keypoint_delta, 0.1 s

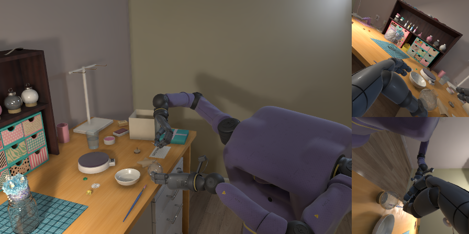R -70 546 1118, -46 74 -49, 72 -2 -70, 3, tips 16 29 106, 26 48 107, 7 48 107. L -33 588 956, -42 26 87, 90 0 43, 83, tips 17 11 104, 26 -92 107, 7 -92 107. Camera 682, 0 36 93, 100 0 0

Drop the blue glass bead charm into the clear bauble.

R506509497487472476481473483t500502500i500499499m500500499 L500500500
